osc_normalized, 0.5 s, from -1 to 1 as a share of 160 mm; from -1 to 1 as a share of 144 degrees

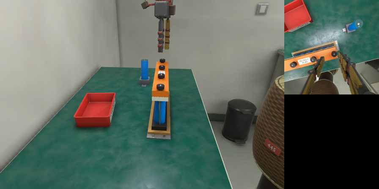R 452 -431 253, -1 0 -100, -54 -84 0, 49. Base. Camera 725 379 444, -19 -87 -45, -98 22 -1

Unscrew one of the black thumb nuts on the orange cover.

[-0.032, -0.054, -0.210, -0.001, 0.000, -0.008, 0.37, 0.000, 0.000, 0.000]
